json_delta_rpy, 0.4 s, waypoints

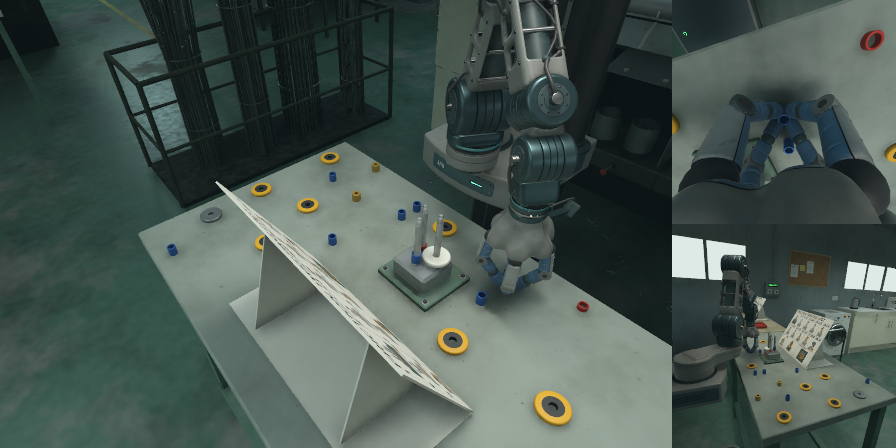R 346 316 873, 1 0 -100, 87 50 1, 12, tips 0 -15 155, 16 0 156, 0 15 156, -15 0 156. Base. Camera 894 598 1503, -41 -64 -65, -80 59 -6

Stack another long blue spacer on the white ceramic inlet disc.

{"arm": {"position": {"x": 0.0, "y": 0.2, "z": 1.9}, "grip": 0.00, "thumb": {"thumb_x": 0.0, "thumb_y": 16.2, "thumb_z": -8.3}, "index": {"index_x": -25.3, "index_y": 0.0, "index_z": -16.2}, "middle": {"middle_x": 0.0, "middle_y": -25.8, "middle_z": -17.0}, "ring": {"ring_x": 25.4, "ring_y": 0.0, "ring_z": -15.5}}, "base": {"forward": 0.1, "left": 0.0, "turn_left": 0.0}}
